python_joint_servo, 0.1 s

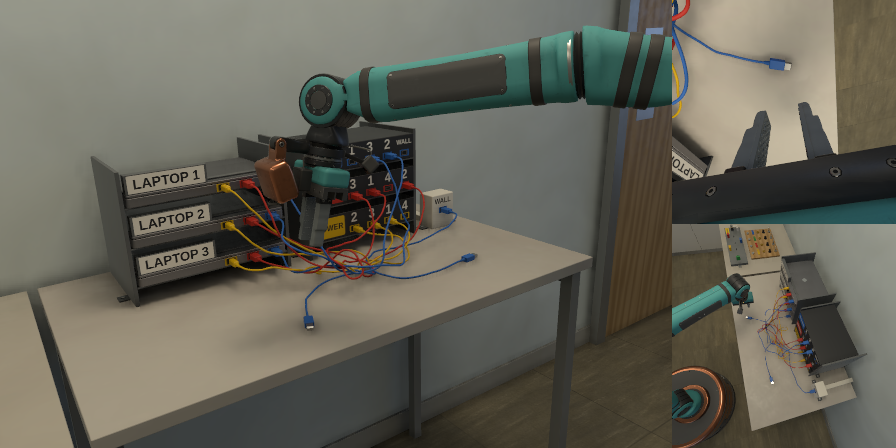R joints -42 4 93 11 75 -58, 537 477 167, -2 23 -97, -99 -13 -1, 31. Camera -329 789 471, 88 -37 -30, -40 -92 -5
arm.servo_j([-0.726, 0.075, 1.618, 0.192, 1.311, -1.011])
arm.gripper.move(0.031)

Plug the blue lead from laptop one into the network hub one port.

arm.servo_j([-0.745, 0.132, 1.578, 0.124, 1.405, -1.411])
